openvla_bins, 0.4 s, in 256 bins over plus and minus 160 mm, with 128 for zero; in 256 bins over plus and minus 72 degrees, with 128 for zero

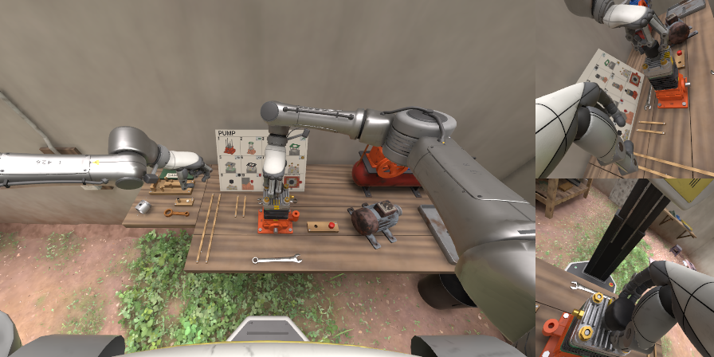R 31 28 676, -1 65 76, -20 74 -64, 49, tips 13 18 134, 25 83 135, 6 83 135, -11 43 71. L -234 17 651, 0 65 76, -79 46 -40, 13, tips 16 -30 122, 18 -72 123, 7 -47 80, -11 -43 71. Base. Head 0 49. Camera 780, 0 -66 -75

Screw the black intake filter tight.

129 128 128 128 125 125 120 128 128 128 128 128 128 128 128 128 128 128 128 128 128 128 128 128 128 34 128 128 128 128 128 128 128 128 128 128 128 128 128 128 128 128 128
